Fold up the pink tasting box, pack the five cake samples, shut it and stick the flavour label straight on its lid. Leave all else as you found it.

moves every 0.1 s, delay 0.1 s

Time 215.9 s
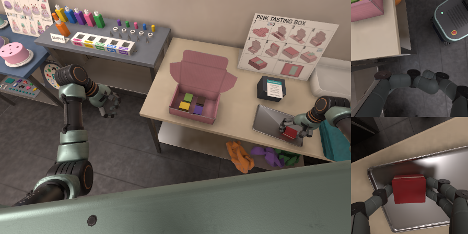C561 R640680328500600500417500556055t500463646i512536646m488536646e622595255 L434652347534594509459523412005t500530638i512522598m488494641e425620266

Rt500505500m500495500
Rt500505500i500495500m500495500
Rt500502499i500499500m500499500
Rt500505499i500497500m500497500
Rt500509498i500494499m500494499
hold
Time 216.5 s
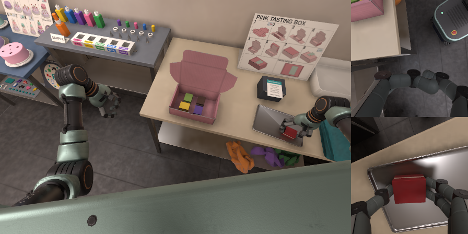C561 R640680328500600500417500556049t500467646i512533646m488533647e622595255 L434652347534594509459523412005t500530638i512522598m488494641e425620266

Rt500510498i500493499m500492499
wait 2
R500478499i500493499
R499459499
R493453501500502500500
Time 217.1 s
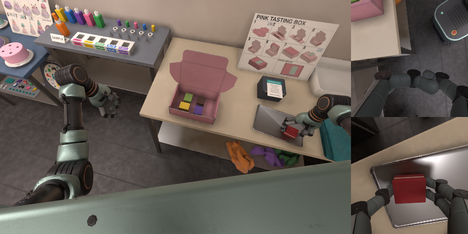C561 R640675328500600500417500556048t500468645i512532646m488532647e623593255 L434652347534594509459523412005t500530638i512522598m488494641e425620266

R483461503500506501500
R468473507500511501500
R455484510500516500500
R446493513500519500500
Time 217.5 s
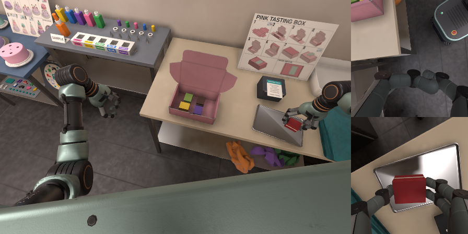C561 R631662331500600500424500565048t500468645i512532646m488532647e630580254 L434652347534594509459523412005t500530638i512522598m488494641e425620266

R441496515500522500500
R439498516500523500500
R439498516500522500500
R438498516500522500500
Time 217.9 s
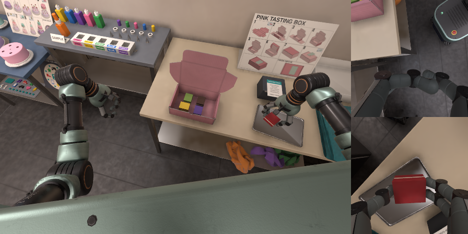C561 R607661338500600500448500585048t500468645i512532646m488532647e619598258 L434652347534594509459523412005t500530638i512522598m488494641e425620266

R438498515500522500500
R440498515500522500500
R440499516500522500500
R439499518500522500500
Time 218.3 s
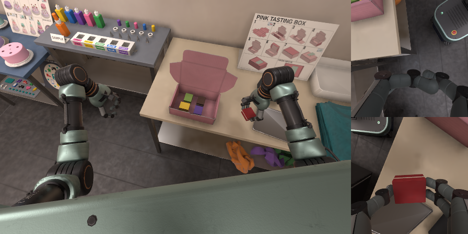C561 R581660345500600500478500598048t500468645i512532646m488532647e597616266 L434652347534594509459523412005t500530638i512522598m488494641e425620266

R442499520500521500500
R444498524500520500500
R445499527501520500500
R449500528501519500500
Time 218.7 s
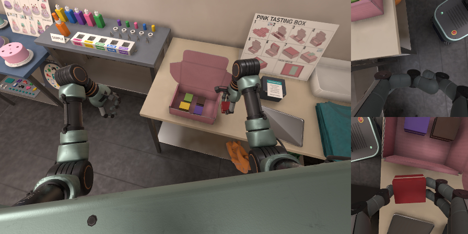C561 R557660355500600499508501600048t500468645i512532646m488532647e569622277 L435652347534594509459523412005t500530638i512522598m488494641e425620265

R454503528501517500500
R472512520500511500500
R488521510500506500500
R501523502
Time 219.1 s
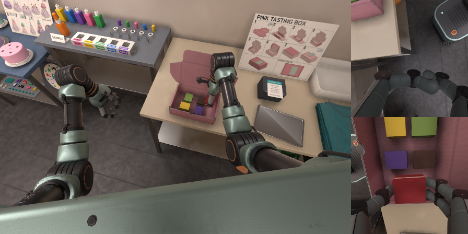C561 R542664365500600499529501596048t500468645i512532646m488532647e552617286 L435652346534594509459523412005t500530638i512522598m488494641e426620265

R506521499
R507522498
R504523498
R502522498501500500500
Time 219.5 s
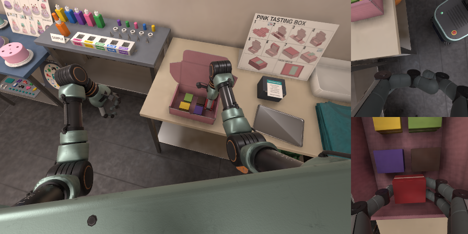C561 R543674365500600499530501595048t500468645i512532646m488532647e552618287 L435652347534594509459523412005t500530638i512522598m488494641e425620265

R501517499
R501510499
hold
hold
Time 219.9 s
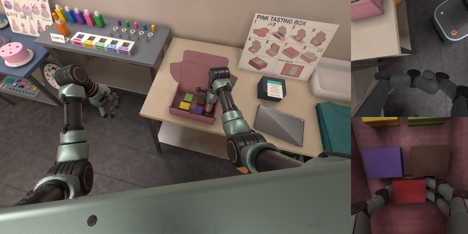C561 R543681365500600500530500595048t500468645i512532646m488532647e553618286 L435652347534594509459523412005t500530638i512522598m488494641e425620265

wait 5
R501499499t500505499i500496499m500496499
Rt500499500i500499500m500499500
Rt500498500i500502500m500502500
Rt500497500i500503500m500503500
Rt500497500i500504500m500504500
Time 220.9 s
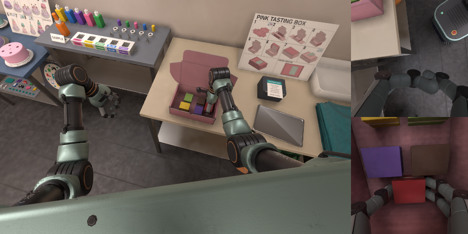C561 R543681365500600500530500595051t500465646i512533646m488533647e553618286 L435652347534594509459523412005t500530638i512522598m488494641e425620265

Rt500497500i500504500m500504500
Rt500497500
hold
R500491499
R500476499
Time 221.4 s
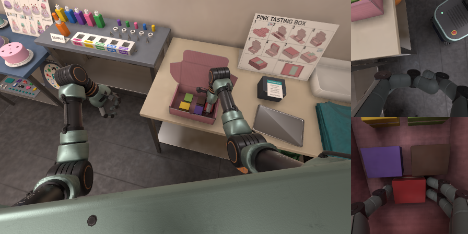C561 R543681365500600500530500595058t500462646i512537646m488537647e553618286 L435652347534594509459523412005t500530638i512522598m488494641e425620265

R502464497500499500500
R504457495500498500500
R508462491502491501500
R513473488504480502500
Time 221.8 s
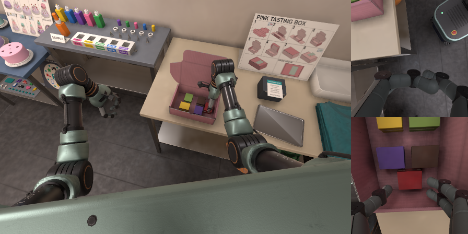C561 R544668364500600500529500596059t500462646i512537646m488537647e553618285 L435652347534594509459523412005t500530638i512522598m488494641e425620265

R517485485505471502500
R520490484505466503500
R520493484506464503500
R521493484507463503500
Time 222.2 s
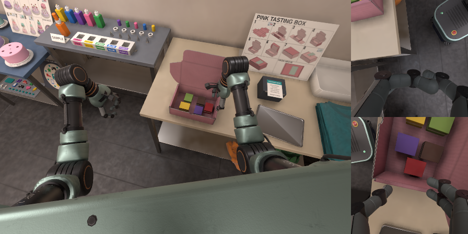C561 R550659359496600507492493599059t500462646i512537646m488537647e562622279 L435652347534594509459523412005t500530638i512522598m488494641e425620265

R516494487505470502500
R508497493502484501500
R502499498
hold
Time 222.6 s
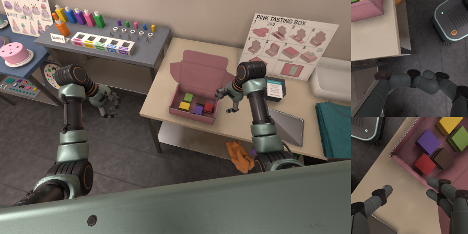C561 R556657355489599511454485587059t500462646i512537646m488537647e573623273 L434652347534594509459523412005t500530638i512522598m488494641e425620266

hold
B501501496
B503505485
B507510469
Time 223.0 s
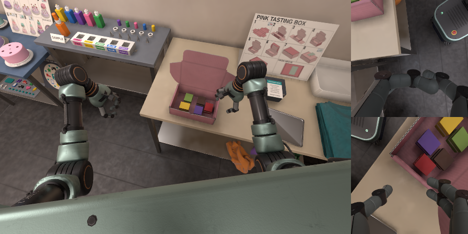C561 R556657355489599510454486588059t500462646i512537646m488537647e573623273 L435652347534594509459523412005t500530638i512522598m488494641e425620266

B511514453
B514517442
B516520434
B517522428
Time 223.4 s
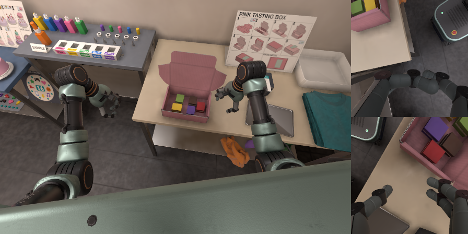C561 R556657355489599510454486588059t500462646i512537646m488537647e573623274 L435652347534594509459523412005t500530638i512522598m488494641e425620266

B517522428
B516520433
B513517443
B510513453
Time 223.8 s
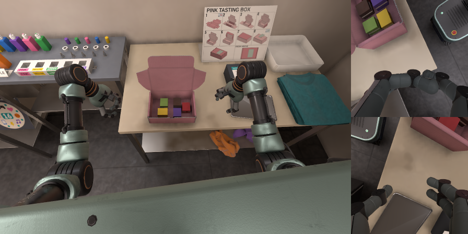C561 R557657355489599510454486588059t500462646i512537646m488537647e574623273 L435652347534594509459523412005t500530638i512522598m488494641e426620266

B507509469
B504504485
hold
hold
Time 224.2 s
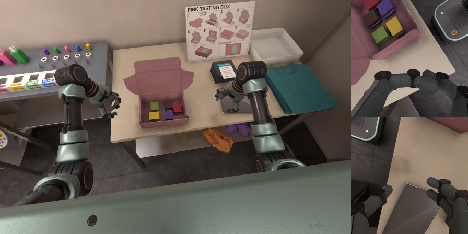C561 R557657354489599510454486588059t500462646i512537646m488537647e574623272 L435652346534594509459523412005t500530638i512522598m488494641e425620265

hold
L500499499
hold
hold
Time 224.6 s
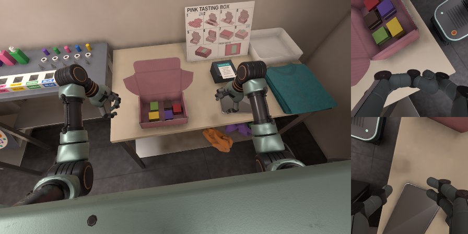C561 R556657355489599511454486588059t500462646i512537646m488537647e573623273 L435652347534594509459523412005t500530638i512522598m488494641e425620266

hold
hold
Lt500501501i500499504m500498501
Lt500511506i500489525m500484507
Lt500527510i500461548m500460511
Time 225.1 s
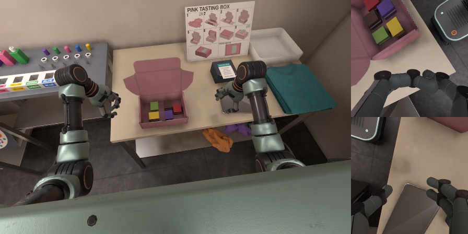C561 R556657355489599510454486588059t500462646i512537646m488537647e573623273 L435652347534594509459523412006t500531638i512521600m488493642e425620266

Lt500537507i500418546m500445507
Lt500534502i500418527m500452500
Li500442505m500465494
Lt500510498i500469495m500481495
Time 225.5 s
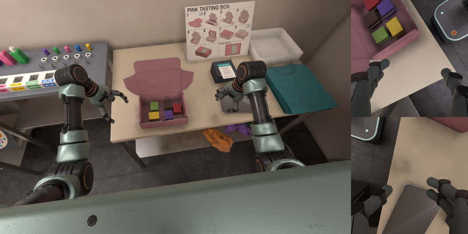C561 R556657355489599510454486588059t500462646i512537646m488537647e573623273 L435652347534594509459523412109t500569647i512446651m488440650e425620265

hold
hold
R484500502503487500500t500508500i500493500m500492500 L493487508494491489500t500492500i500506499m500508500
R467502504505473500500t500502500i500499500m500499500 L485474517488482479500t500487500i500511499m500512500
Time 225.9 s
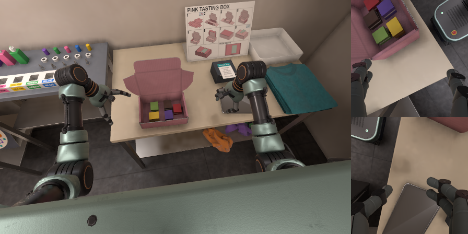C561 R556657355489599511452485587059t500462646i512537646m488537647e573623273 L435652347535593509460523411126t500575645i512427647m488426647e425620266

R458503506506467500500t500505500i500496500m500496500 L480468521486478474500t500487500i500510499m500511500
R457503506506466500500t500503500i500497500m500497500 L482468521486478473500t500490499i500510499m500510499
R459502505507466500500t500505500i500495500m500495500 L489468522487480475500t500494500i500511500m500511500
R461502505507467500500t500505500i500495500m500495500 L497469522489483479500t500495500i500512500m500511500
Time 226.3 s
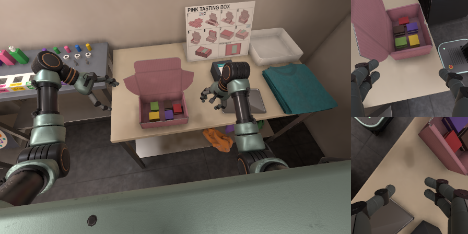C561 R539659357483598512418479554049t500467646i512533647m488533647e561624274 L429639356565576506496511401101t500559645i512441647m488441647e412610275

R461502505507467501500t500505500i500495500m500494500 L507470524492486482500t500495500i500512500m500512500
R462503505506467501500t500504500i500495500 L514472525494490485500t500494500i500512500m500511500
R460503506506466500500t500503499i500498499m500497499 L522473527496493487500t500493500i500512500m500511500
R464502506506469500500t500507498i500495499m500495499 L525475527497495490500t500492500i500512500m500512500
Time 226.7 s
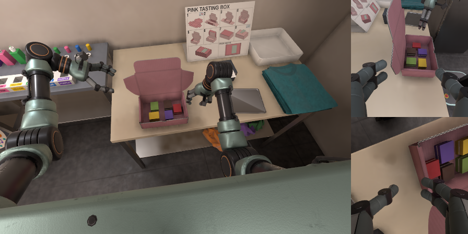C561 R522661360477597511403476508037t500473646i512527647m488527647e548623276 L432627367580559511516497401081t500553646i512455647m488455647e409601283

R476500503504480500500t500501500i500498500m500499500 L529474528498496491500t500491500i500512500m500512500
R493500500502493500500t500499501 L527476526499497491500t500491500i500512500m500512500
Rt500497501 L519484515t500491500i500505500m500505500
R502499498500500501500 L508493504t500491500i500505500m500505500
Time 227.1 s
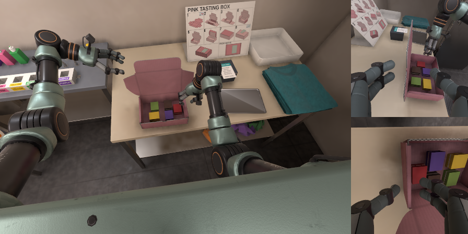C561 R514661361475596510404476483034t500475645i512525646m488525647e541620278 L443617378587547514520492402058t500543646i512469647m488468647e414592292

L501499498500499500500t500488500m500503500
L499499498t500498499m500503499
Lt500489498i500511498m500511498
R500501499t500503500i500497500m500497500 Lt500498500i500501500m500501500
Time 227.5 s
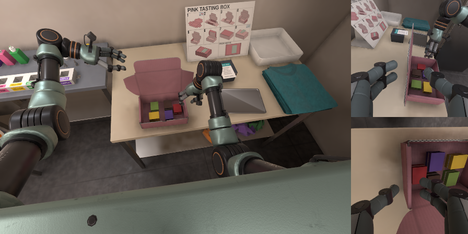C561 R514661361474596510404476483035t500473646i512525646m488525647e541620278 L444616379587547514520492402046t500534645i512472647m488472646e415591294

R500512496500501502500t500503499i500498499 Lt500488498i500507498m500507498
R498523492500501503500t500503500i500497500 Lt500499501i500495501m500496501
R498526494t500503500m500498500
R497521497500500501500t500501501m500499500 Li500495501
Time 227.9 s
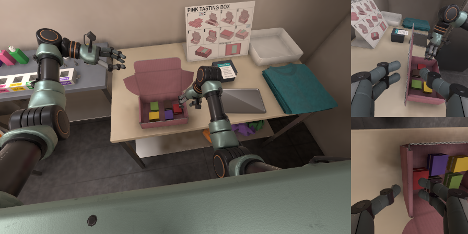C561 R513668360472595510405473484029t500476645i512523646m488523647e542622276 L444616379587547514521492402034t500527645i512476646m488476646e415591293

R498512499500500501500t500503499i500499500m500497499
Rt500499500m500500499
Rm500501500
hold
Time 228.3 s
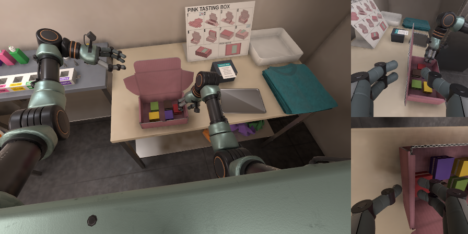C561 R512672360471595510405472484027t500477645i512522646m488521646e542622275 L444616379587547514521492402039t500529646i512472647m488472647e415591293

Rt500504500i500497500m500497500
Ri500496500m500496500
Rt500505500i500496500m500496500
Rt500504500i500496500m500496500
Rt500504500i500496500m500496500
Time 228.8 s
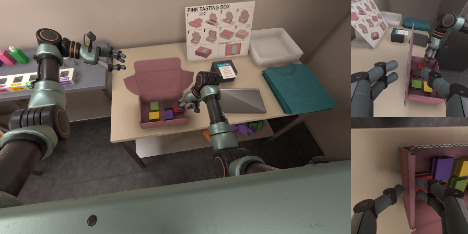C561 R512672360471595510405472484020t500482645i512518646m488518646e542622275 L444616379587547514521492402039t500529646i512472647m488472647e415591294

Rt500504500i500496500m500496500
Rt500504500i500496500m500496500
Rt500504500i500496500m500496500
Rt500504500i500496500m500496500
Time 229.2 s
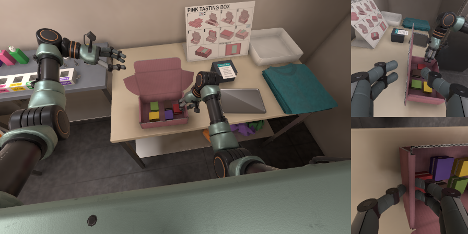C561 R512672360471595510405472484011t500486645i512514646m488514646e542622275 L444616379587547514520492402039t500529646i512472647m488472647e415591294

Rt500499500i500496500m500496500
Ri500495500m500499500
Rt500511495i500493497m500493497
Rt500522489i500486493m500486493
Rt500530483i500480489m500480490
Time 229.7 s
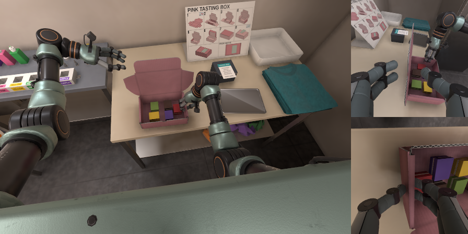C561 R512672360471595510405472484006t500487645i512510646m488511646e542622275 L444616379587547514520492402039t500529646i512472647m488472647e415591294

Rt500527484m500480490
Rt500526485
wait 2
R501500499
R501503500
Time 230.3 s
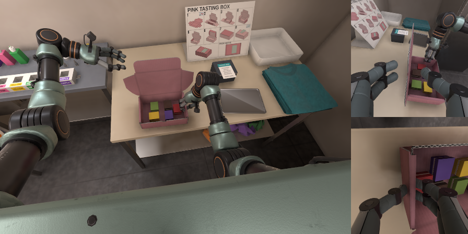C561 R512672360471595510405473484004t500490644i512510646m488511646e542622275 L444616379587547514520492402039t500529646i512472647m488472647e415591293

R501505499
R501508499
R500509499
hold
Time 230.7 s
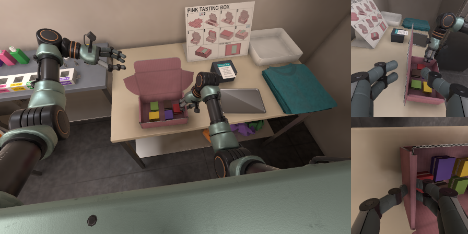C560 R512673361471595511405472484003t500490644i512511646m488511646e542622276 L443616379587547514521492402039t500529646i512472647m488472647e415591295

hold
R500510499t500524487i500479490m500479490
R500511499t500525486 L506503501
R500513499 L515508503
R500514499 L523512505
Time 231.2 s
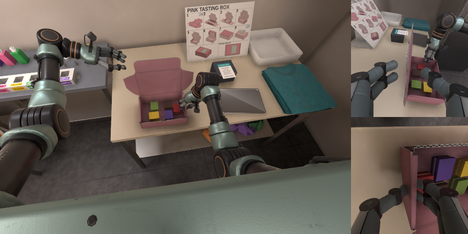C560 R512673361471595511405472484003t500491643i512511646m488511646e542622277 L444616380587547514521492402039t500529646i512472647m488472647e415591295

R500516499 L525513506499501500500
R500516499 L524513506
R499516498 L524513506
R499516498 L518511505
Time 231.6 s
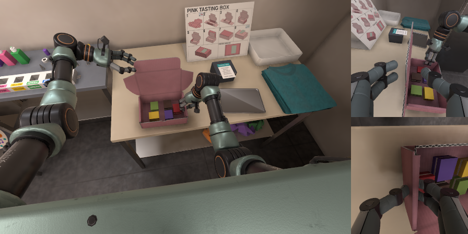C560 R512674362470595511405472484003t500493642i512513646m488513646e542622277 L454622382587547513519491402039t500529646i512472647m488472647e420591297

R499517498 L509506503
hold
R498517498t500520489
R498517498
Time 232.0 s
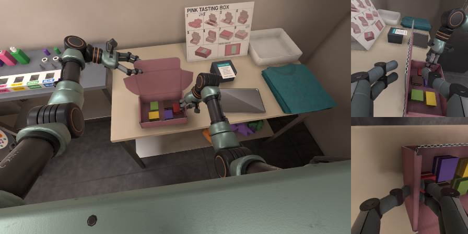C560 R512674362470595511405472484002t500494641i512513646m488514646e543622278 L459624383587547513520491402039t500529646i512472647m488472647e423592298

R498517498
R498517498
R498517498
L499501504
L498502505
hold
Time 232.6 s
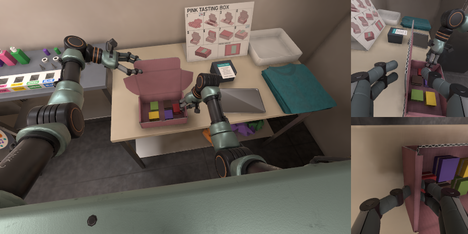C560 R513675362470595511405472484002t500495640i512514646m488514646e543622278 L458625383587547513520491402039t500529646i512472647m488472647e423591298

hold
hold
Lt500495500i500505500m500505500
hold
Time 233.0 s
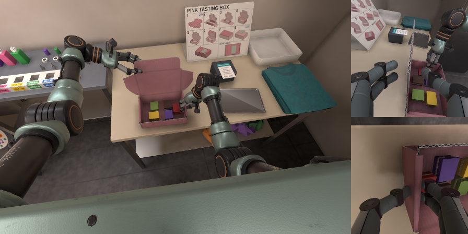C560 R513675362470595511405472484002t500495640i512514646m488514646e543622278 L458625383587547513520491402039t500529646i512472647m488472647e423590299

Lt500495500i500505500m500505500
Lt500495500i500505500m500505500
Lt500495500i500505500m500505500
Lt500495500i500505500m500505500
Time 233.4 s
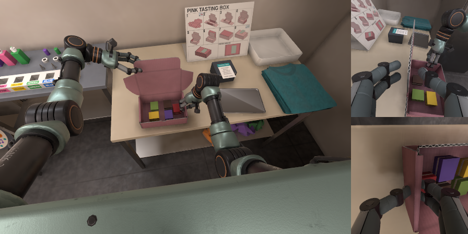C560 R513675362470595511405472484002t500495640i512514646m488514646e543622278 L458625383587547513520491402027t500522646i512478647m488478647e423590299

Lt500495500i500505500m500505500
Lt500495500i500505500m500505500
Lt500495500i500505500m500505500
Lt500495500i500505500m500505500
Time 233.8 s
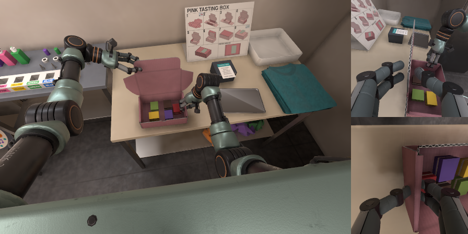C560 R513675362470595511405472484002t500495640i512514646m488514646e543622278 L458625383587547513520491402015t500516646i512484647m488484647e423590299

Lt500495500i500505500m500505500
Lt500495500i500505500m500505500
Lt500495500i500505500m500506500
Lt500495500i500505500m500506500
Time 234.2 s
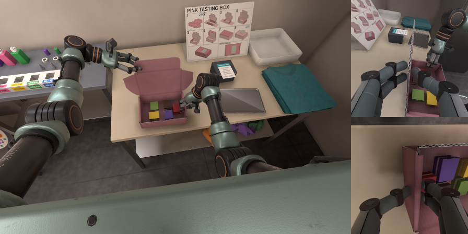C560 R513675362470595511405472484002t500495640i512514646m488514646e543622278 L458625383587547513520491402004t500510646i512489647m488490647e423590299

Lt500498500i500505500m500506500
Lt500498499i500501499m500502499
Lt500487493i500509495m500510494
Lt500476486i500516491m500518490
Lt500471482i500521489m500523488
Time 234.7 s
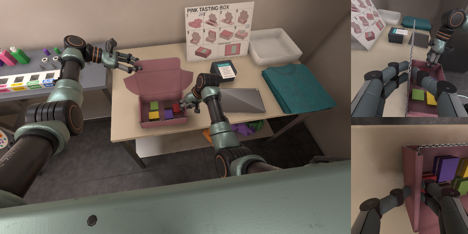C560 R513675362470595511405472484002t500495640i512514646m488514646e543622278 L458625383587547513520491402000t500509646i512492646m488492647e423590299

L499501501501500500500t500473483m500522488
L500501499510500501500
L500501496519500502500
L500502493524500503500
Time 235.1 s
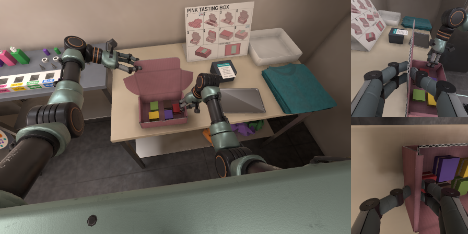C560 R512675362470595511405472484002t500496640i512514646m488514646e543622278 L458625383587547516520497402000t500507645i512493646m488493646e423594297

L500503492527500504500
L501505492529500504500
L501506493530500504500i500523487m500520489
L500508494530500504500
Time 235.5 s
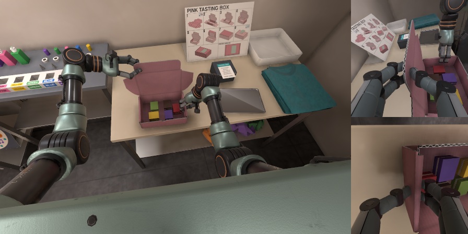C560 R512675362470595511405472484002t500496640i512514646m488514646e543622278 L459625380584542533519534408000t500506644i512490647m488495646e423609284

L500510494529500504500t500475484i500526486m500518490
L500511495529500504500
L500513496529500505500t500476485i500529485
L499514497529500505500
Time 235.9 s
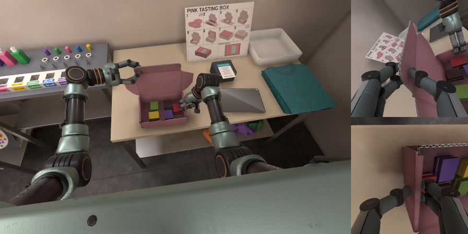C560 R512675362470595511405472484002t500496640i512514646m488514646e543622278 L459626377583528549517571431000t500506644i512488647m488495646e424618272

L499516498529500505500
L499517499530500505500
L499517500529500505500
L499516501529500504500
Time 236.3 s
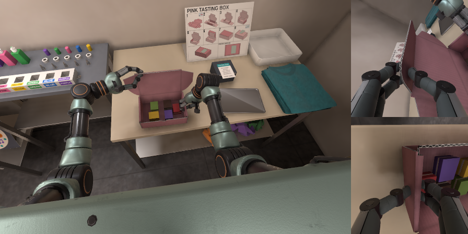C560 R512675362470595511405472484002t500496640i512514646m488514646e543622278 L459629375582510557512594468000t500505644i512488647m488494646e425622265

L499516502529500504500
L499516504529499505500t500477486i500528485m500521489
L499516504529499505500
L498514505528500507500
